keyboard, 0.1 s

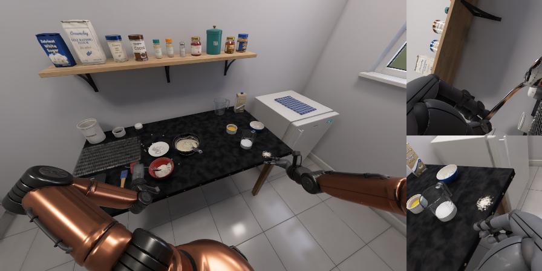R 322 521 408, -68 43 59, 73 41 54, 81, tips 13 -10 103, 18 89 104, 3 90 105, -11 90 102. L -349 612 437, -52 56 64, 0 75 -66, 0, tips 13 -33 104, 19 -43 105, 5 -44 105, -8 -36 47. Camera 760, 0 66 75, 100 0 0

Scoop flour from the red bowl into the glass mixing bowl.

L> d4 f3 w1 k2 q1 j3
